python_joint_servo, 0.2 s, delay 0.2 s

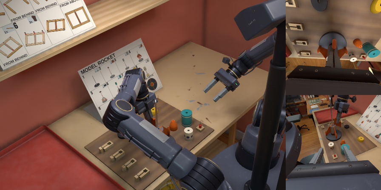R joints 67 20 33 116 32 59 50, 374 -256 199, 26 80 -53, 95 -31 0, 66. L joints 2 68 48 67 -49 89 -130, 502 5 138, -28 -3 -96, 0 -100 3, 2. Torso joints 539. Base. Camera -367 759 1167, 61 -51 -61, -69 -72 -8
right.servo_j([1.166, 0.354, 0.569, 2.020, 0.565, 1.036, 0.866])
right.gripper.move(0.066)
left.servo_j([0.028, 1.180, 0.832, 1.177, -0.853, 1.553, -2.268])
left.gripper.move(0.002)
torso.move(0.539)
base.move(0.000, 0.000, 0.000)

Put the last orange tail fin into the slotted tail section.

left.servo_j([0.021, 1.248, 0.791, 1.150, -0.875, 1.526, -2.277])
left.gripper.move(0.000)
